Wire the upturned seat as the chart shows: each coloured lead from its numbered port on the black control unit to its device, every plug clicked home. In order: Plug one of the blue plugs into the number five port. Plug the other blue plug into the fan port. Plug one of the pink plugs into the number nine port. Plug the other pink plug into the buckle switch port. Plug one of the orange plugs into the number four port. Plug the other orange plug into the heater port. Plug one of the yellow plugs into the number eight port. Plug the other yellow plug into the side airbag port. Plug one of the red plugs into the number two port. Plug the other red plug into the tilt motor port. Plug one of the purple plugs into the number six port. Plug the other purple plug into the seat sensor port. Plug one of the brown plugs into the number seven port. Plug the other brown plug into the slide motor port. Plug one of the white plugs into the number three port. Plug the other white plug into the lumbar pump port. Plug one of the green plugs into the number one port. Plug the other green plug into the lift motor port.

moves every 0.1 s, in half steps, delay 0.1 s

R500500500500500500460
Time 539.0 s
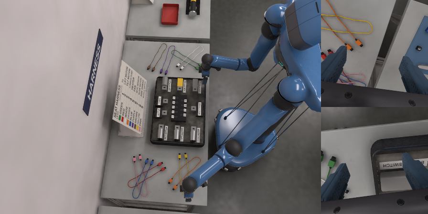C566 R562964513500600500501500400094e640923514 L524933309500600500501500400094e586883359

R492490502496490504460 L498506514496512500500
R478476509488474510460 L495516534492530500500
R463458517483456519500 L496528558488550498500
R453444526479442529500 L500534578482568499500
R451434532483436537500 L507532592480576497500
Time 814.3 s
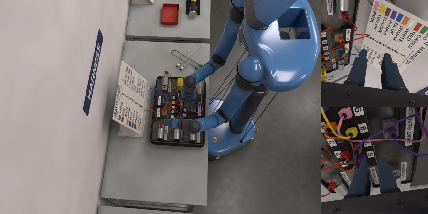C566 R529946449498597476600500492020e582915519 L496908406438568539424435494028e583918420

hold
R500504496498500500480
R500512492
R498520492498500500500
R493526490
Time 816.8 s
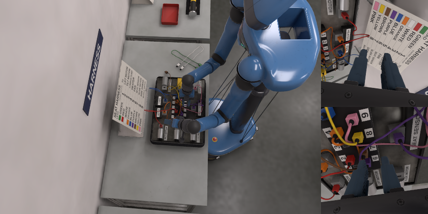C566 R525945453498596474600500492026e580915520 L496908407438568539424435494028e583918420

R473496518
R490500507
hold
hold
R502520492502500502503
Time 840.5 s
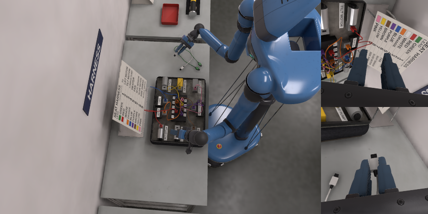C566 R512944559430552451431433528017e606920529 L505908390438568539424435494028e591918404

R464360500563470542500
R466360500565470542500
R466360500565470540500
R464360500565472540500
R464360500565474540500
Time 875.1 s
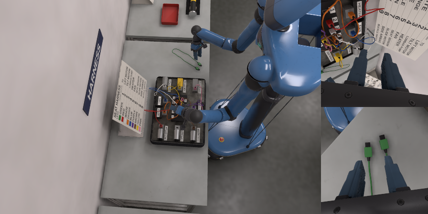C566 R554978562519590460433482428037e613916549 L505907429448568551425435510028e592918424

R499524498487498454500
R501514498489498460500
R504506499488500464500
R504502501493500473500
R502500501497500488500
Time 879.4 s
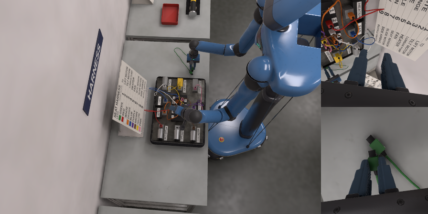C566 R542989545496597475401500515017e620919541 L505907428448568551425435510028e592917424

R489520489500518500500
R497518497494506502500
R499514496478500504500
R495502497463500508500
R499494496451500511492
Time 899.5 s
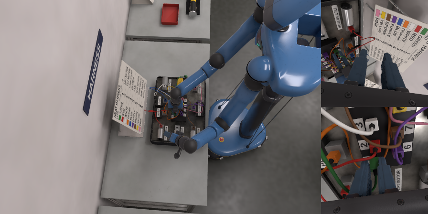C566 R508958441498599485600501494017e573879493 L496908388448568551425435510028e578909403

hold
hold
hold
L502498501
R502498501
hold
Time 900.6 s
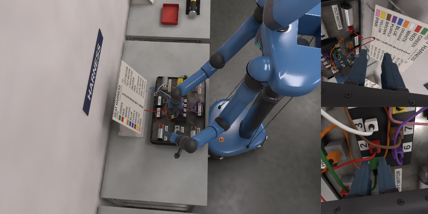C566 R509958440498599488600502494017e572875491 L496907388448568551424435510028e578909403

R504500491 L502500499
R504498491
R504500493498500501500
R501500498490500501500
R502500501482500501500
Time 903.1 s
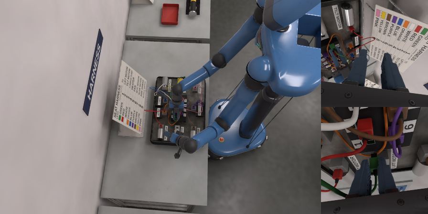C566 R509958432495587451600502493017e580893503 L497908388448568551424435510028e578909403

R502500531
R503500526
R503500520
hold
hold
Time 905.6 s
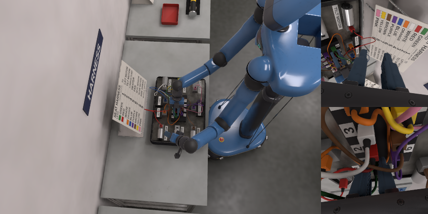C566 R510961439495587450600502494017e582896507 L496908387448568551424435510028e578909403

hold
hold
hold
R501496502
R501470512
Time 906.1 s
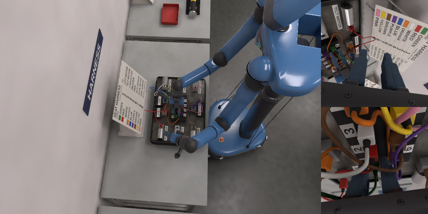C566 R510961440495587451600502494024e582896507 L497907388448568551425435510028e578909403

R501440527
R505416540
R509404554502498501540
R514414575512492507540
R520440594522488511540
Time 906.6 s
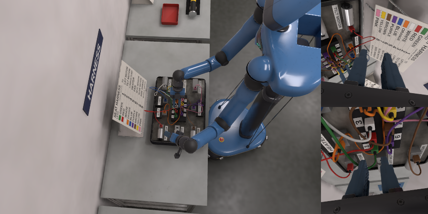C566 R512940453493589454600505496024e587902514 L497907388448568551425435510028e578909403

R526476609528484513540
R531506618535484515540
R534520621540486516540
R534522623542488515540
R535524625544490511540
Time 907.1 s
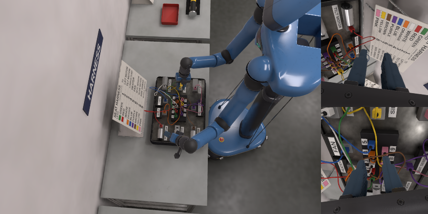C566 R520939485484597483597518513044e599911522 L496908388448568551424435510028e578909403

R533524626548494508500
R533526626549500503500
R534530623546504500500
R532540616540506495500
R529552604535506492500
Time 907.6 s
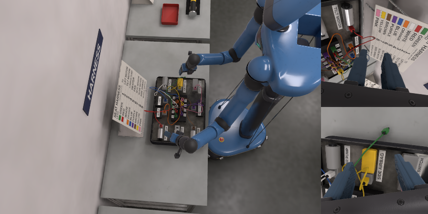C566 R529947518482596523597513520069e611916529 L497908388448568551425435510028e578909403

R520560571527504486500
R510558537517504481500
R504536513509502487500
hold
hold
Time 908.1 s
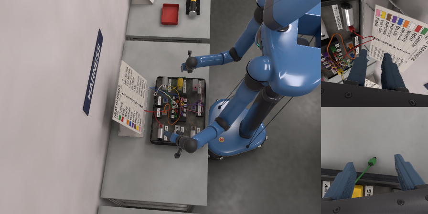C566 R532959529493593537598500518069e612916530 L496908388448568551424435510028e578909403

hold
R488512503485500490467
R472526506467502478500
R465534508455506465500
R466534505448508456500
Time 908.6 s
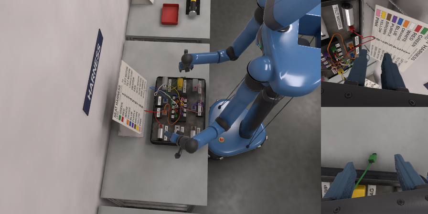C566 R527964529509598517598488517055e600913532 L497907388448568551425435510028e578909403

R474530503450510462500
R482530503454512469500
R488528503463510473500
R494522502479506477500
R500516500493504483500
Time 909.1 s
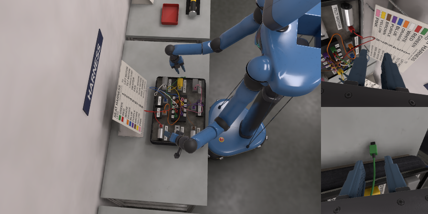C566 R522972530539590478592465518036e577898539 L497907388448568551425435510028e578909403

R502508499500502492500
hold
hold
hold
R510520497503502503496
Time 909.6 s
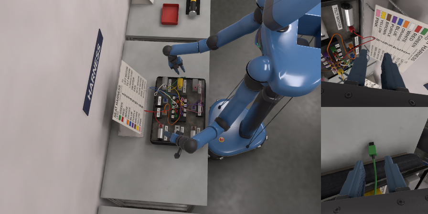C566 R522973530542588478591461517036e574896540 L497908388448568551424435510028e578909403

R519540493504504505500
R522546490504506507500
R520542488504506507500
R516538491
R511532495
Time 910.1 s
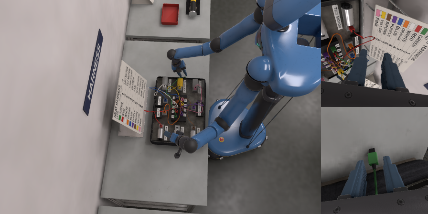C566 R527984528537591479593465512032e580901538 L497908388448568551425435510028e578909403

R504522499
R502514499
hold
R500502500
hold
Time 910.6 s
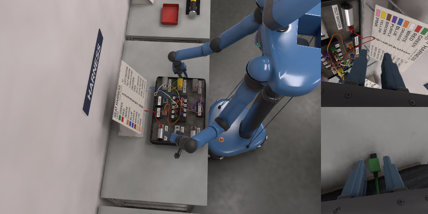C566 R528988527537591479593465512032e579900538 L496908388448568551424435510028e578909403

hold
R500498500498502501500
R501498502496502501468
hold
R500500500498500501500
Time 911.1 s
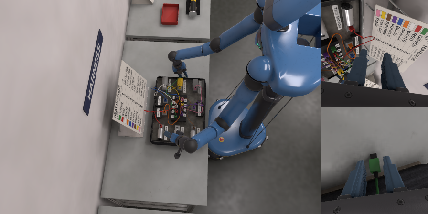C566 R528988528536591477593466512031e579901539 L497908388448568551424435510028e578909403

hold
hold
hold
R500498500501500502500
R500490500500500508500
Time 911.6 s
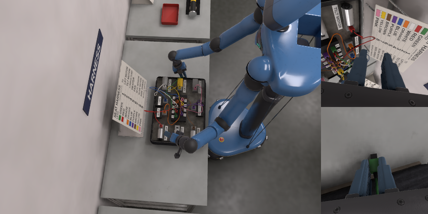C566 R528988527535591477594467512017e580901539 L496908388448568551424435510028e578909403

R500478500498500515500
R501456498497502519500
R501436496496502524500
R500422494497500526500
R498408486495502528500
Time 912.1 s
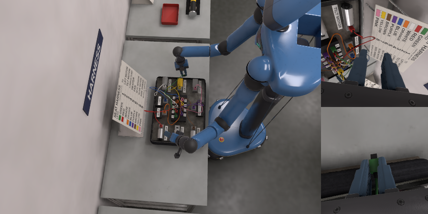C566 R527974527516596475598487512017e598912538 L497908388448568551425435510028e578909403

R496396478492504531500
R494388472490504532500
R493388460489502528500
R490404434487502520500
R487426408483502513500
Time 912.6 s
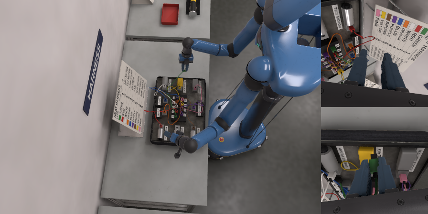C566 R526945516489594467599514508017e608916537 L497907388448568551425435510028e578909403

R484454388482504503500
R481476379484504494500
R480486377487504489500
R483486378490504486500
R483486378492506486500
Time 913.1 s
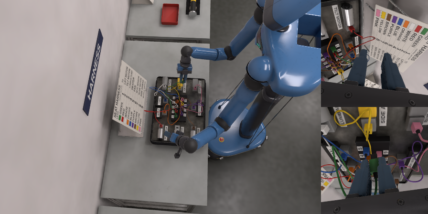C566 R521937484493589456600510503017e599912528 L496908388448568551424435510028e578909403

R485486378490506488500
R483486378489506491500
R483486378490506494500
R482486376489506497500
R482486376485506500500
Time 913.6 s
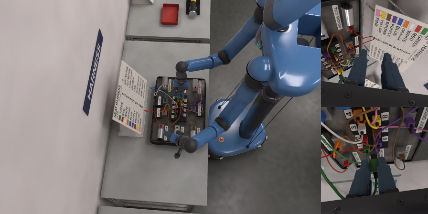C566 R516934450497585448600501497017e588903514 L497908388448568551424435510028e578909403

R482488376485506500500
R481498381485504500500
R484530398486504502500
R489562422486504502500
R493572458490504501500
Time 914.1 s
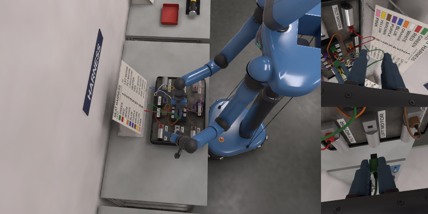C566 R512940421495578438600500493017e582893502 L497908387448568551424435510028e578909403

R497562488
R499536502
R499512502
hold
hold
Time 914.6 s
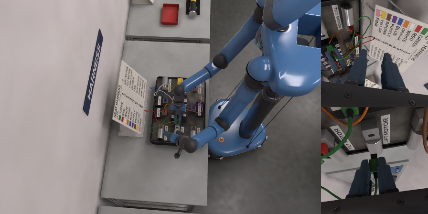C566 R512948419495577436600500492017e581892501 L497908388448568551424435510028e578909403

hold
hold
hold
R501498502
hold
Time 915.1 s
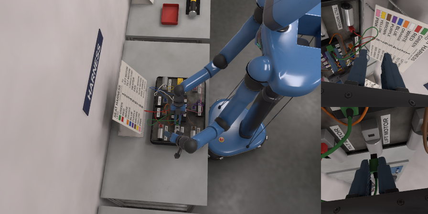C566 R512948419495577436600500492017e581892501 L496908388448568551424435510028e578909403

R502514501501500502500
R502536499504498505500
R502544499
R500538500
R500530500
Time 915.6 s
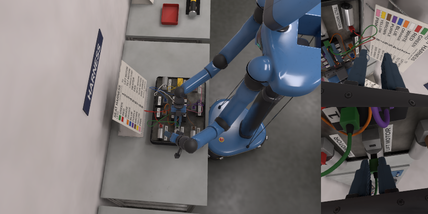C566 R512957419493578437600502493017e580890499 L497908388448568551425435510028e578909403

R500518500
R498510501
R501510502
R501512502
R500514500
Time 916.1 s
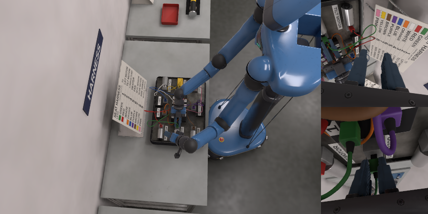C566 R512960419493577437600503493017e578888498 L497908388448568551425435510028e578909403

R501520502
R501532502
R501528502504500499500
R501522502
hold
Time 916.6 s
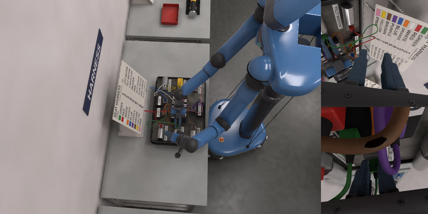C566 R512963419494577437600502493017e575883496 L497907388448568551425435510028e578909403

hold
R501516502
R501510502
R501502502504500501510
R501500502502500501507
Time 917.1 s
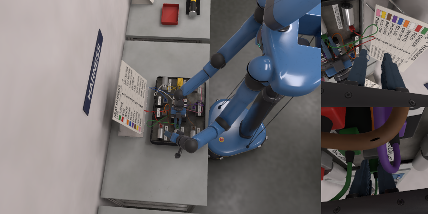C566 R512963419494578438600503493017e576885497 L497908387448568551425435510028e578909403

hold
hold
R502496501500500500500
R503484510
R503468518
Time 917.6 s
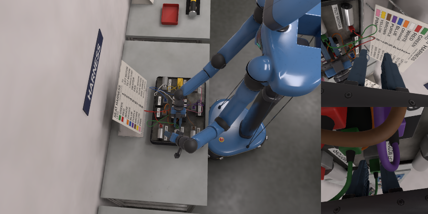C566 R512961420493578438600503493024e578888499 L497907388448568551425435510028e578909403

R504450530
R505434542
R508424552500502500540
R511418563501510498540
R517422576503518497540
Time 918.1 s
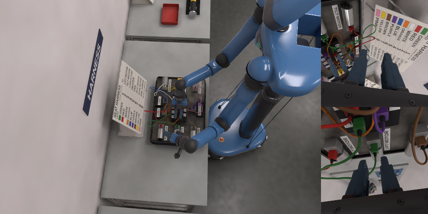C566 R514943433491578438599503489024e588901509 L496908388448568551424435510028e578909403

R528438592503528497540
R537456604503538497540
R543474611503548497540
R546482614503556497535
R547486616500562500500
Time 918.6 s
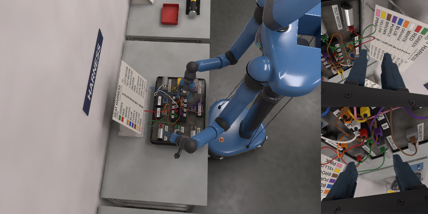C566 R524931461470581449587502451078e608915524 L497908388448568551425435510028e578909403

R544488614499566502500
R545488616495566504500
R543496609493560504500
R531516583493546504500
R519528555495528504500
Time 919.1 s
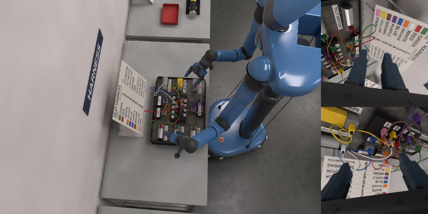C566 R535930490444577469548500412084e634920537 L497907388448568551425435510028e578909403

R509520526499514502500
hold
hold
hold
hold
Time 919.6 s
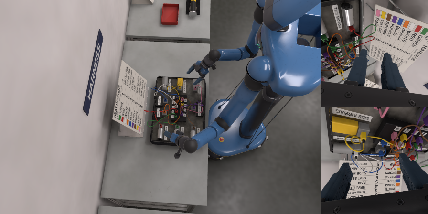C566 R536933493441576472543500410084e638920538 L496908388448568551424435510028e578909403

hold
hold
hold
hold
hold
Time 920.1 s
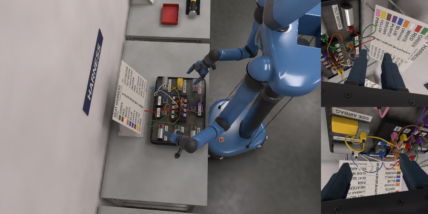C566 R536933493441576472543500410084e638920538 L497908388448568551425435510028e578909403

hold
hold
hold
hold
hold
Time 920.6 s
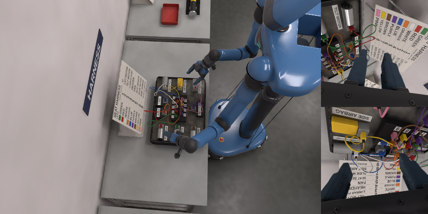C566 R536933493441576472543500410084e638920538 L497908388448568551425435510028e578909403

done
